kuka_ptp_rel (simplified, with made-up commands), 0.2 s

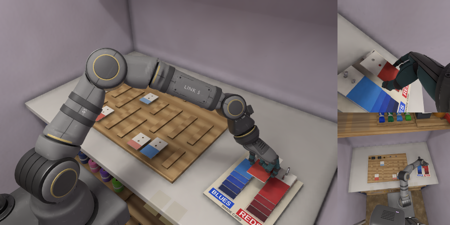R joints -9 47 -54 90 8 35 66, 480 -330 85, 13 -2 -99, -9 -100 1, 32, tips 13 9 105, 12 70 105, 6 38 53. Torso joints 514. Base. Camera -24 -442 651, 58 53 -62, 65 -76 -4

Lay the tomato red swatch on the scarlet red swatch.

PTP_REL {A1 5.18, A2 3.18, A3 2.04, A4 -6.59, A5 1.16, A6 1.85, A7 -1.29}
GRIP(17.5)
